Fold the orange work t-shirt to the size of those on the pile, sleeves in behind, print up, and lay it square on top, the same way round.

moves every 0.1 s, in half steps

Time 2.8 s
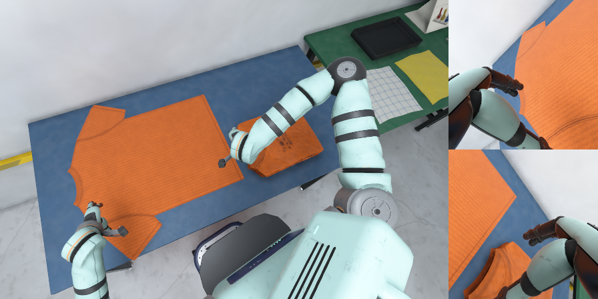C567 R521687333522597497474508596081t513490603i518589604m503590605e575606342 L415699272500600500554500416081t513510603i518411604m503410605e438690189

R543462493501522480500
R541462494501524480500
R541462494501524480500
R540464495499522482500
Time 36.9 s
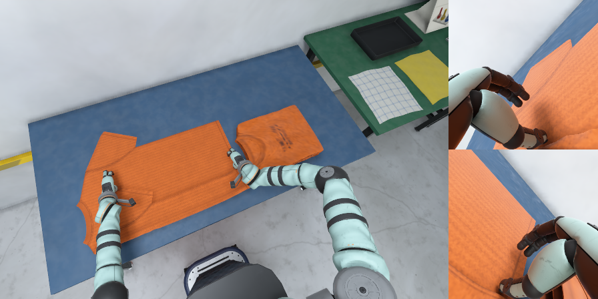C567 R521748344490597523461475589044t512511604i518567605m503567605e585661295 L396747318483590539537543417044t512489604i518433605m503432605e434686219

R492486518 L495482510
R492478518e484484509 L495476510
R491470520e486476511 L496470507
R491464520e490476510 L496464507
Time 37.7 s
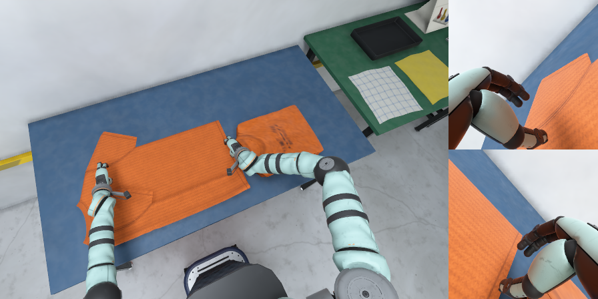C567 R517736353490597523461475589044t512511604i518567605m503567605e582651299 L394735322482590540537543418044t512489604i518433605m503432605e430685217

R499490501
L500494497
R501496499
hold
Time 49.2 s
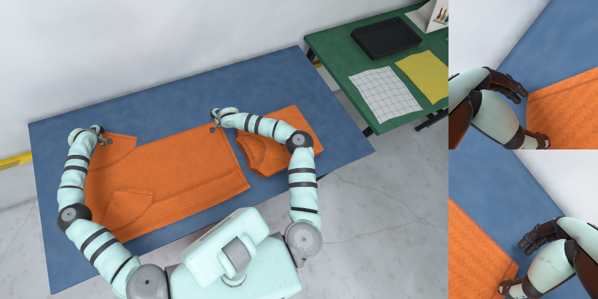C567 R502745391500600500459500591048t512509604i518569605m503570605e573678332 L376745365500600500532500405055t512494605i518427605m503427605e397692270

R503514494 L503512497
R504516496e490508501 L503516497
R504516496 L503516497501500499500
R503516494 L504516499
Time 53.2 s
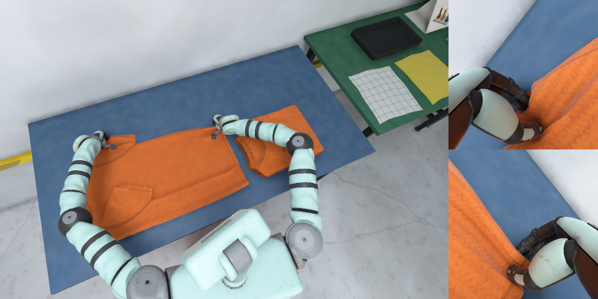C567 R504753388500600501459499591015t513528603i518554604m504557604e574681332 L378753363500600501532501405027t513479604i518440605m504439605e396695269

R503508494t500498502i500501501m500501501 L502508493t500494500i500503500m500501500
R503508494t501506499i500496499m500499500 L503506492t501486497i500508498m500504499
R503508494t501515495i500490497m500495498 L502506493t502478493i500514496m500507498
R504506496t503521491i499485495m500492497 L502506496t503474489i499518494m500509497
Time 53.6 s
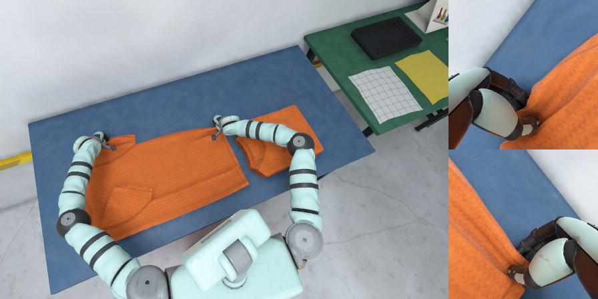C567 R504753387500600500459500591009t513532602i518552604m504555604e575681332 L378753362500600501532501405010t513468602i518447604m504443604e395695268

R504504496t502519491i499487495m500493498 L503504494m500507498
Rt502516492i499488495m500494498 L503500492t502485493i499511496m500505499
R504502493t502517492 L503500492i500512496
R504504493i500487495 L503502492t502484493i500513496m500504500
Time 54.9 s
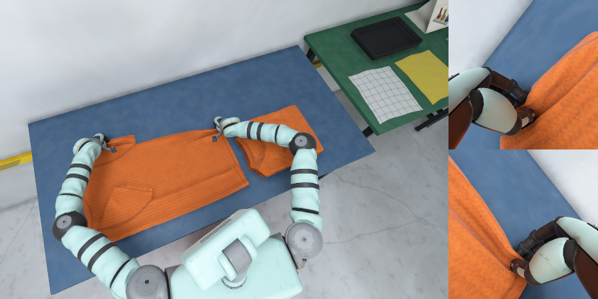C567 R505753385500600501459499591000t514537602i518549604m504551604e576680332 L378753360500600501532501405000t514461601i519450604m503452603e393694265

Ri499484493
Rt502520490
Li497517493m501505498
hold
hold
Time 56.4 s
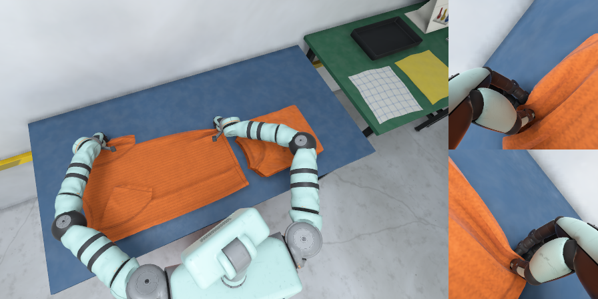C567 R505753386500600500459500591000t514537602i519549604m503551604e576680332 L378752360500600500532500405000t513461602i520451605m504452603e393694265

R504488499t502521489i498483493 L501474499
R503486497503500500500 L503472497
R503486497503500500500m501492497 L503470497501500501500
R503486497503500503500 L503470497
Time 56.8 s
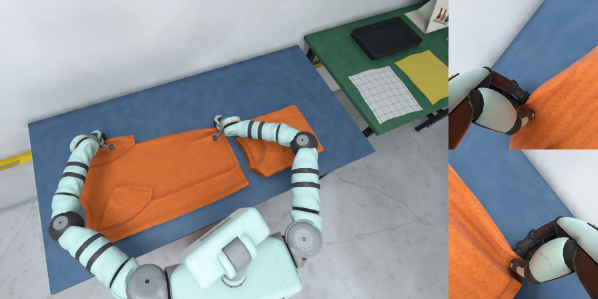C567 R505750386499600502459498591000t515537602i520549605m503551604e578679332 L378746360499600501532501405000t513461601i520451605m504452603e392691264

R501486499504500502500 L503468494501500501500
R502486496504500502500i497483492m500491496 L504464493
R503484494506500503500 L506462489501500501500i497517492
R504482493507500504500t501522488 L509458483503500503500
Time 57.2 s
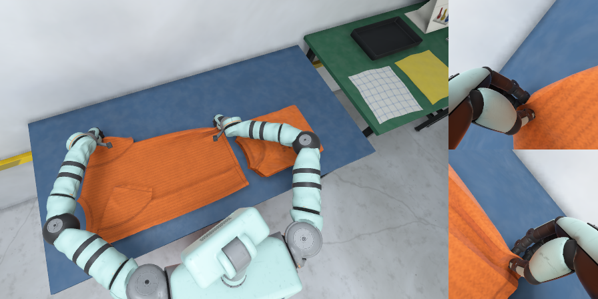C567 R505748386497600506459494591000t516537602i523548605m504550604e579678331 L379739359498600502532503405000t513461601i519451605m504452603e391687262

R505482490507500504500i494484493 L512456481504500502500
R506482492506500503500 L513458476504500502500
R506482492507500502500t502521489 L513458474504500502500
R505484490508500503500 L515456469504500502500
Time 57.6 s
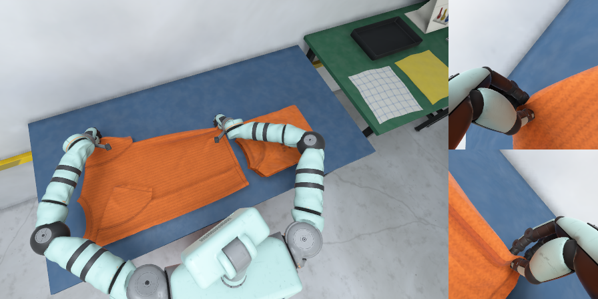C567 R506744384495599511459488591000t514538602i524546604m503548604e582676331 L381730354496600506532507405000t513461601i518451605m504452603e388683255

R506486489510500505500 L518456464504500502500
R507486487510500505500 L520458460504502502500
R509488486508500503500m500492497 L521464455504502502500
R509490486508500503500 L521470452504500502500
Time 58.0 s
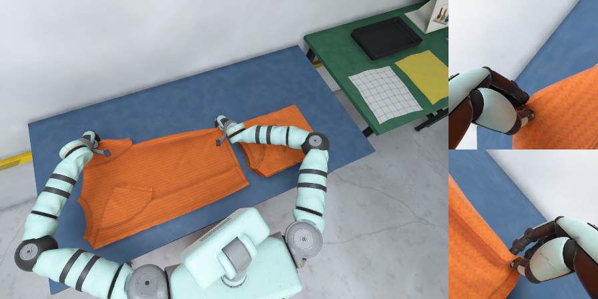C567 R507741382492598518460480589000t514539602i524546604m503548604e586676330 L385722346495599510531511406000t513461601i518451605m504452603e385677245

R506492486510498505500t502521488 L524476450507500502500
R506492486508498506500i492485493 L526480446507500502500
R508494485507500504500 L527482444506500503500
R509496483510500505500 L527486444506500503500
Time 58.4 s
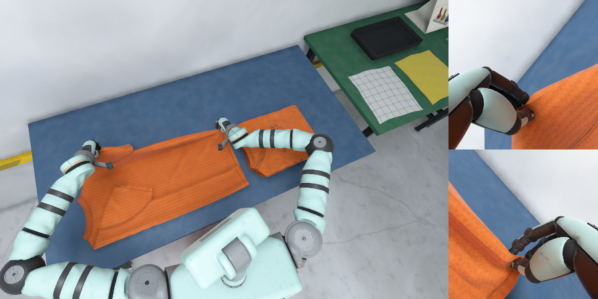C567 R508740380489596525460473588000t514539602i525545604m502547604e590677329 L390717335492598516531517407000t513461601i518451605m504452603e383673233

R510498485510500505500t503521489e511506497 L524496444507500502500
R509498486510500505500 L526502446506500500500
R506502483510500505500 L524510447504500502500
R508504485508500503500t503521488m502492496 L523518451506500503500
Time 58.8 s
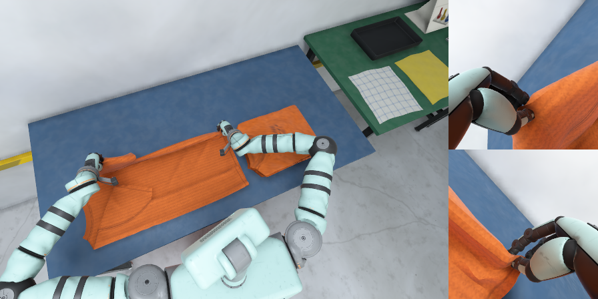C567 R509740377485594532461465585000t514540602i525545604m502548604e593679328 L395718323490597521531523408000t512461601i518451605m504452603e384670222

R509506486508500503500 L521520452506500503500
R507506487508500503500 L521522455504500502500
R506508486507500504500 L520528457504502502500
R506508486507500504500 L518532458504502502500
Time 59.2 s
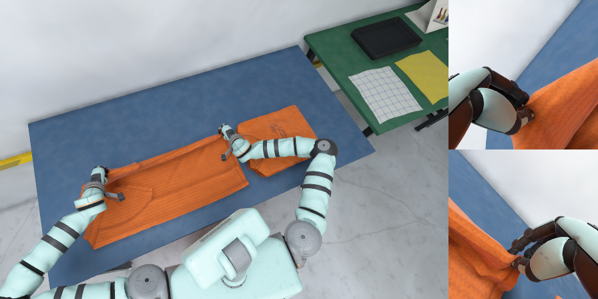C567 R510742374483591537463459583000t514540602i525545604m504548604e596683328 L399724314488596525530528409000t512461601i518451605m504452603e385668214

R506506489508500503500 L518534461504500502500
R505508490506500503500 L518536464504500502500
R505508490506500503500 L515536469504500502500
R505508490506500503500 L513534474
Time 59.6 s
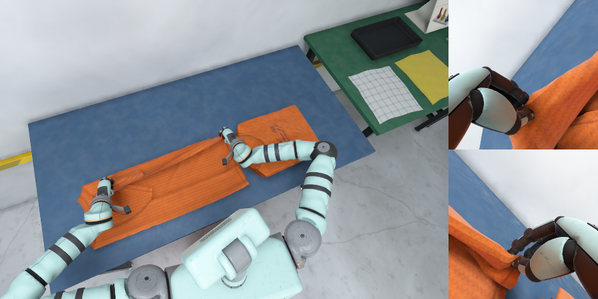C567 R511744372481589542464454581000t514540602i525545604m504548604e597686327 L403732306487595529529531410000t512461601i518451605m504452603e386667210

R504508493504500502500 L512532475503500503500
R504508493504500502500 L511530476504500502500
R504506493504500502500 L510528479503500500500
R503504494504500502500 L510526482501500501500
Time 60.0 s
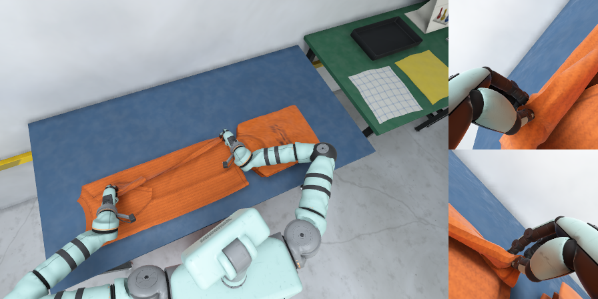C567 R512746371480587545464451579000t514540602i525545604m504548604e598689327 L405740301486594531529534410000t512461601i518451605m504452603e385669211

R503506494 L508526485503500503500
R503506494501500501500 L506524486
R503504497 L505522487503500500500
R503502497503500500500e496500501 L505518490
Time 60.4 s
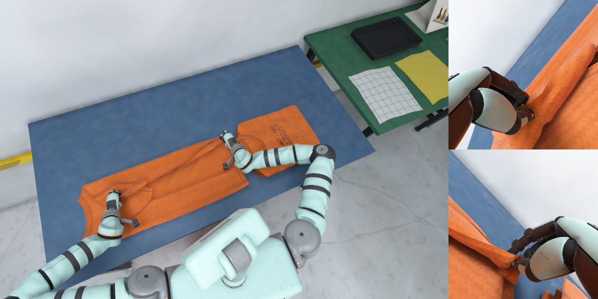C567 R512748370479586546465449579000t514540602i525545604m504548604e598691327 L406746299485593533529536411000t512461601i518451605m504452603e384671212

R503500497 L503508494
L502500496
hold
hold
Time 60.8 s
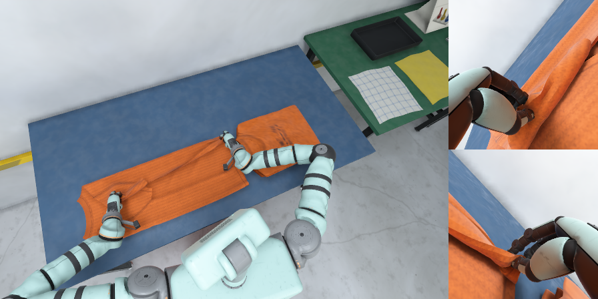C567 R512748370479586547465448578000t514540602i525545604m504548604e598691327 L406747298485593533529536411000t512461601i518451605m504452603e384672212

L501496499501500501500
hold
L500498503500500500500
R500496500499500501500 L498500510497500500500
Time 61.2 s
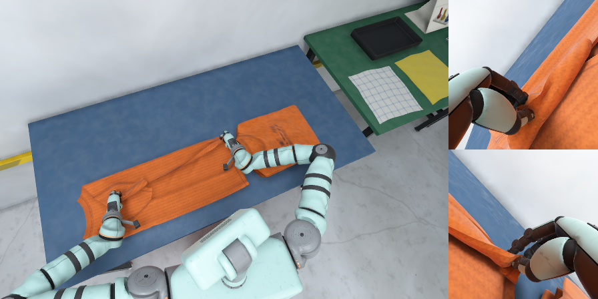C567 R512748370479586547465449578000t514540602i525545604m504548604e598691327 L406747298485593533529536411000t512461601i518451605m504452603e384672213

R500496500497500500500 L497500514497500500500
R500496500496500498500 L497498514497500500500
L497498511496500498500
R503494500497500500500 L497498506
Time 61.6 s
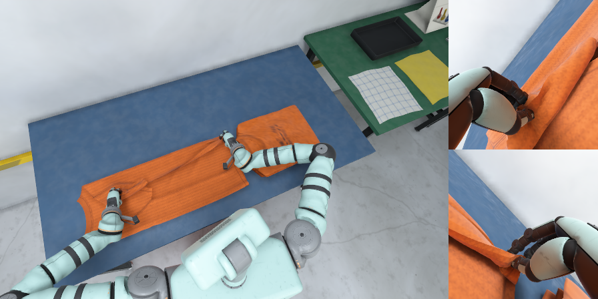C567 R512748370479587545464451579000t514540602i525545604m504548604e597690327 L405748302486594530529533410000t512461601i518451605m504452603e383674215

R503494500494500497500t502519490i492487494m500492497 L500498503496500498500t503483491i499516493m500505498
R501494499489500494500t500508496i492493497m500496498 L500496500490500495500t502493497i499510496m500503499
R500496497486500494500t499492501i494502500m499502500 L500494500489500494500t500507502i499500500m500498501
R502494496486500494500t500487502i496505500m500503500 L501494499487500495500t500512503i498497501m500496502
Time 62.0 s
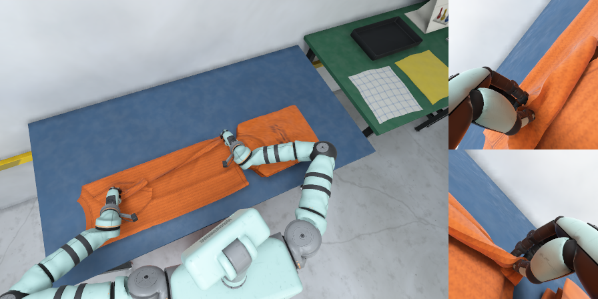C567 R512748370483591537463459583000t511536602i519548605m503550605e597687328 L405748302489597524530526408000t513464602i518451605m503451604e383673215

R503494494485500492500t502485503i498506500m500503500 L503494497487500495500t500516503i498494501m500493502
R503494494483500494500t502485502i498508501m500506501 L503492497487500495500t500514502i499493501m500494501
R503494494485500492500t501492501 L502492496486500494500t500507501i500496500
R502494493485500492500t500495500i500505500m500506500 L502490496487500493500t500505500i500496500m500496500
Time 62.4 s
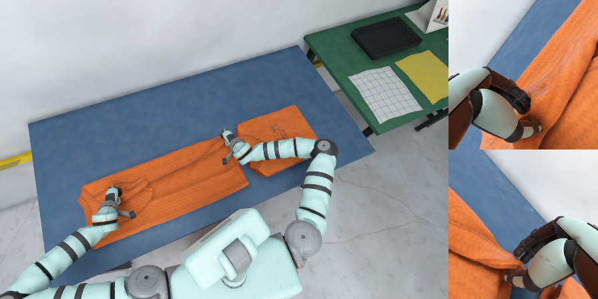C567 R512747369488596526461472587022t513522605i517556606m503556606e596682328 L405747301493599513531515406021t513478605i518445606m503445606e384672215

R502494493486500494500e486476502 L502492496489502494500t500502500
R503496492486500494500t499496500i500505500m500505500 L502492496487502495500t500505500i500494500m500494500
R504496493485500492500t500497500i500504500m500503500 L502492496487500495500t500503500i500497500m500497500
R503494494483500494500t500494500i500506500m500506500 L503492497487500495500t500506500i500494500m500494500
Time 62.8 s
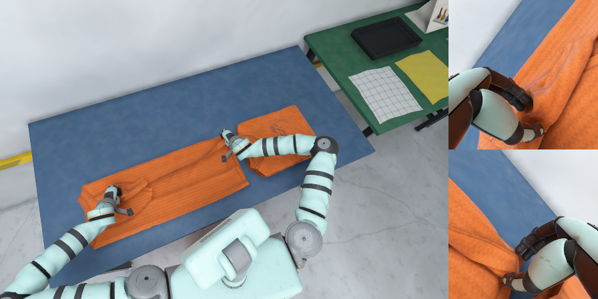C567 R513747367493599515460484590030t513518605i518560605m503561605e594677328 L405746300497600504531505405029t513481605i518440606m503440606e384671215

R503494497483500494500t500496500i500504500m500503500 L501494499486500494500t500503500i500498500m500497500
R501496499485500492500t500493500i500506500m500506500 L501496499486500494500t500507500i500493500m500493500
R500498500485500492500 L500496500487502495500
R499500501482500492500 L499500501486502494500
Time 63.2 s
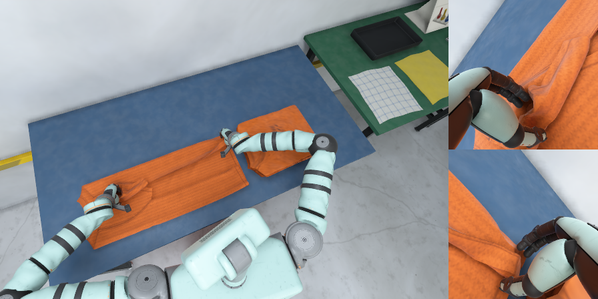C567 R513747367499600502459498591042t513512605i518566605m503567605e591674328 L405746300502600493530493405042t512488605i518433606m503433606e384671217

R498500504482500492500 L497502506485502492500
R500504506480500491500i500501500 L497504508485502492500
R500504506480500491500 L498504507485502492500
R498502504482500492500 L498502504485502492500
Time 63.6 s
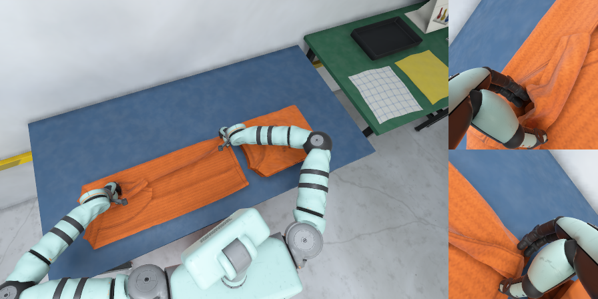C567 R512749368505599487459514590044t513511605i518567605m503567605e586673329 L404747301508598481527480406044t512489605i518432606m503432606e383673221

R501500501485500492500 L500500500489504494500
R502498496490500495500 L503498494493504496500
R505496490494500497500 L507496487494502497500
R509496486496500498500 L509496480494502497500
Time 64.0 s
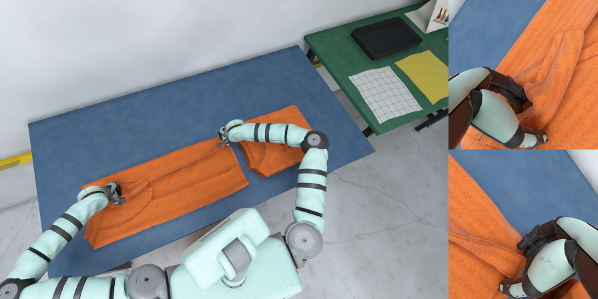C567 R513749367509597480460522589044t513511605i518567605m503567605e584673330 L405748300511596475524473407044t512489605i518432606m503432606e383674222

R509496483496500498500 L511496476494504497500
R509498480496500498500 L511496473494504497500
R510498482496500498500 L512496472493502496500
R510496482494500497500 L512496472493502496500
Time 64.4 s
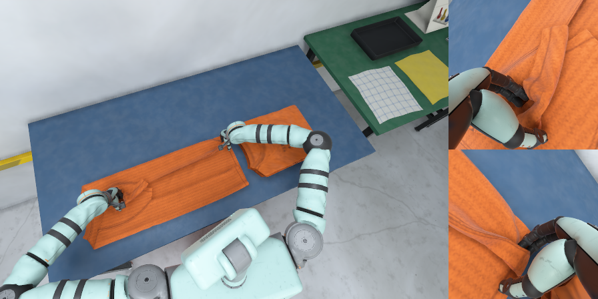C567 R515749363510597476460526588044t513511605i518568605m503567605e585672329 L407747294513595470521468408044t512489605i518432606m503432606e383672219

R509496480 L513496474494502497500
R509498480497500500500e499492499 L513496474494504497500
R510498482e503492497 L512496475494504497500
R509496480 L512496475496502496500
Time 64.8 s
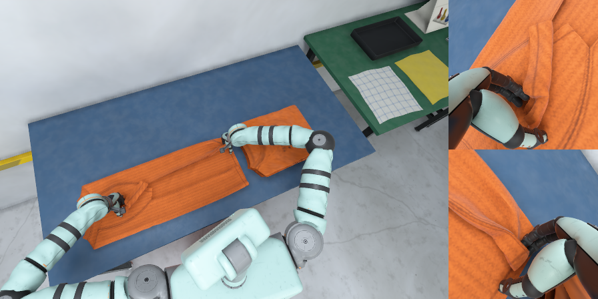C567 R516749359511596475460527588044t513511605i518568605m503567605e587670328 L410747288514593466518464408044t512489605i518432606m503432606e384670216

R510498479499500499500 L512496475495502494500
R510498479 L512496475493504496500
R510496482 L512496475494504497500
R510496482497500500500 L512496475494502497500
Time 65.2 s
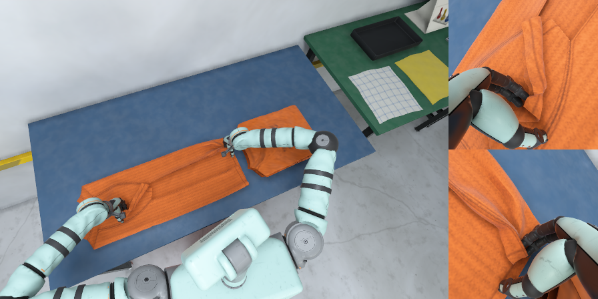C567 R518749355512596474460528587044t513511605i518568605m503567605e589669328 L412747283517591462515460410044t512489605i518432606m503432606e385669214

R509498480 L511496473494502497500
R509498480 L511496473494504497500
R509496480 L512496472495504494500
R509496480 L512496472495502494500
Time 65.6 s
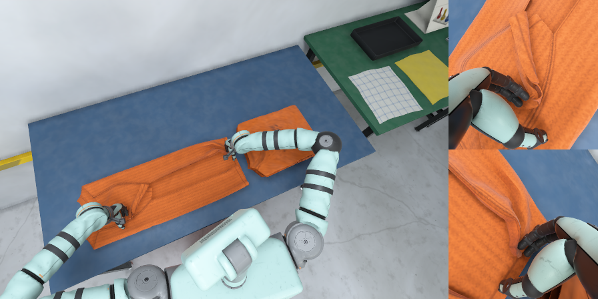C567 R520749351511596473460529587044t513511605i518568605m503567605e591668327 L415747277519589458511456411044t512489605i518432606m503432606e386667210

R509496480 L512496475494502497500
R509496483 L512496475494502497500
R508496485 L510494479493502496500
R507496487 L508494485495504494500
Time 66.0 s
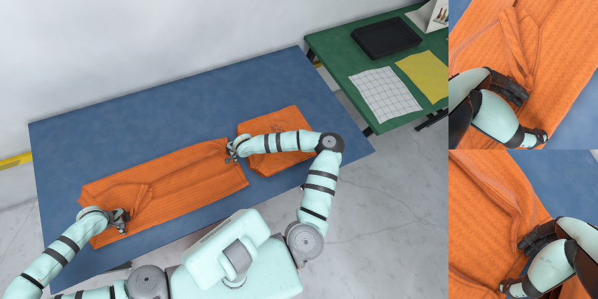C567 R522748347511596473460529587044t513511605i518568605m503567605e593667326 L417746272521586454508451413044t512489605i518432606m503432606e386666208

R506492489 L506490489496504496500
R506484492503500500500 L506484492497504497500
R504474493504500502500 L504474496497504497500
R504464493504500502500 L504464496496502496500
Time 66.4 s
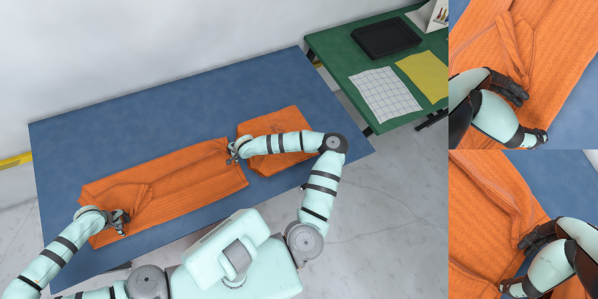C567 R522744346511596475460527588044t513511605i518568605m503567605e595666325 L418742270522585451504449414044t512489605i518432606m503432606e387665207

R504454493504500502500 L506458497496502496500
R503450494503500503500 L507452499497504497500
R502460496501500501500 L504460499497504497500
R501480499 L503480500
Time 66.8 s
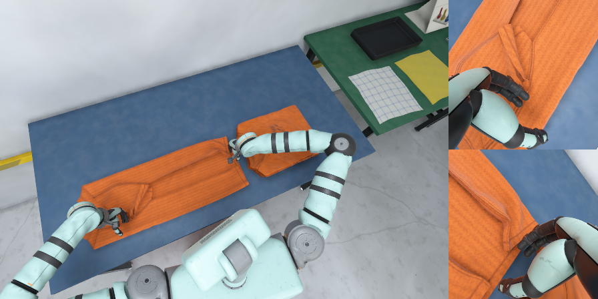C567 R523736345510597478460525588044t513511605i518568605m503567605e597661322 L418734270522583449501447415044t512489605i518432606m503432606e388663205

L501494499
hold
hold
R503496497 L503496500
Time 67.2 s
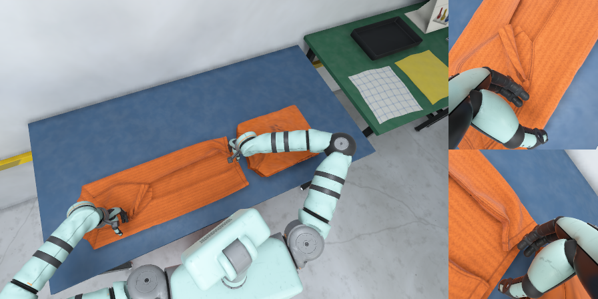C567 R523736346510597477460525588044t513511605i518568605m503567605e597661322 L418734270523583449501447415044t512489605i518432606m503432606e388663205

R507496496 L506496503 B500500502
R511496497501502501500 L505496506500502500500 B500500505
R516498499501504501500 L507498510 B500500508
R518498499500504500500 L510498513500504500500 B500500510
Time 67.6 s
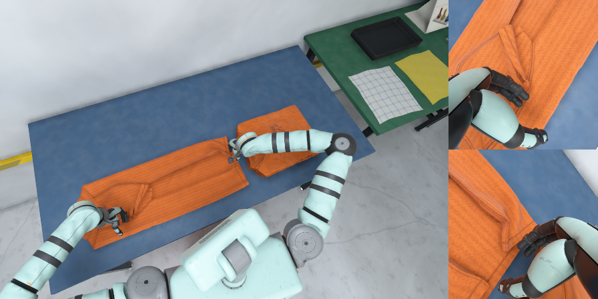C567 R523736346509597478460524588044t513511605i518568605m503567605e598661322 L419734270523583449501447415044t512489605i518432606m503432606e387664205

R523498498500504500500 L511498514500506500500 B500500512
R528498498500506500500 L511496517500506500500 B500500514
R531498498500506500500 L515496522501506501500 B500500516
R533496497500508500500 L516498523501506501500 B499500517
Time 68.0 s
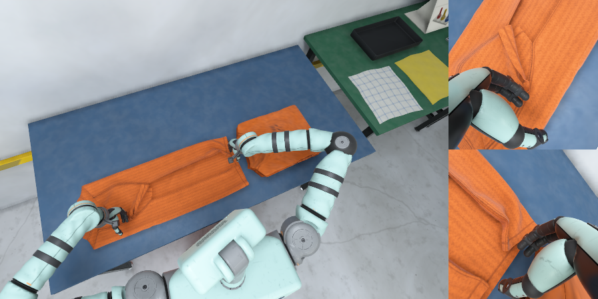C567 R523736346509597478460524588044t513511605i518568605m503567605e598661323 L418734270522583449501447415044t512489605i518432606m503432606e386667205

R535496497499508499500 L516498526500508500500 B499500519
R538496497499508499500 L518496527500508500500 B500500521
R540498498500508500500 L519496529500508500500 B500500521
R541498500500508500500 L519498532501508499500 B500500522
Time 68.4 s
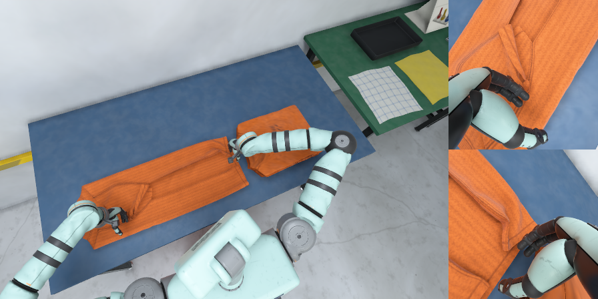C567 R523736346509597478460524588044t513511605i518568605m503567605e598661324 L418734271523582448501447415044t512489605i518432606m503432606e384670205

R541498497500508500500 L520498530503508500500e493508542 B500500523
R541498497500510500500 L519496529501510501500e493510545 B499500523
R542498498500510500500 L519496529500510500500e493516548 B499500523
R541496497501508499500 L520498527500508500500e493516545 B500500522
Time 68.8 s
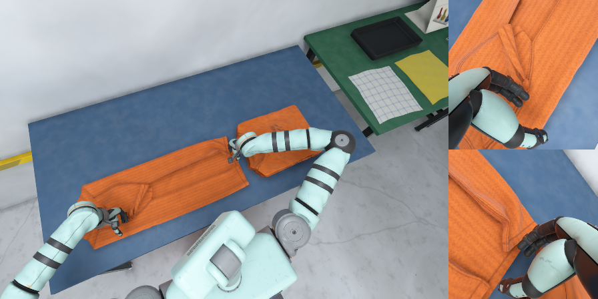C567 R523736346509597478460524588044t513511605i518568605m503567605e599662325 L418734270523583448501447415044t512489605i518432606m503432606e383673204

R540496498501508499500 L519498529500508500500e495512544 B500500522
R538498500499508499500 L518498530500508500500 B500500521
R535498497499508499500 L518496527501508501500 B500500520
R533498497500508500500 L516496523501508501500 B500500518
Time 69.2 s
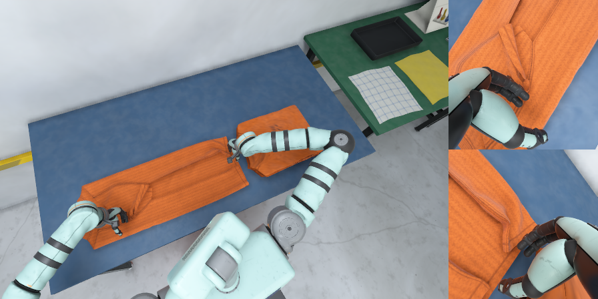C567 R522736346510597478460524588044t513511605i518568605m503567605e599663326 L418734270522583448501447415044t512489605i518432606m503432606e382675204

R531496498500506500500 L514498520501506499500 B499500516
R528496498500506500500 L512498519501504499500 B499500515
R523496498 L512496516500504500500 B500500513
R518498499500504500500 L510498513500504500500 B500500511
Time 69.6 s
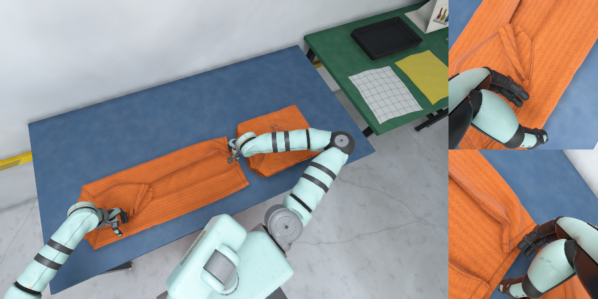C567 R522736346510597478459524588044t513511605i518568605m503567605e599664326 L418734270523583449502447415044t512489605i518432606m503432606e383677203

R514500500 L505498511 B500500509
R511498497500502500500 L505498506501502501500 B500500506
R507496496 L504496502 B500500503
hold
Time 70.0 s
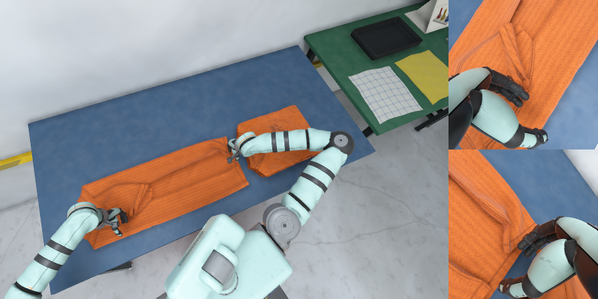C567 R522736346510597478459524588044t513511605i518568605m503567605e599664326 L418734270523583449502447415044t512489605i518432606m503432606e383677203

hold
hold
R499496501501494501500 L492498529506514503500
R497496506501490501500 L483498558513528505500
R495498510501488501500 L483502566513532505500
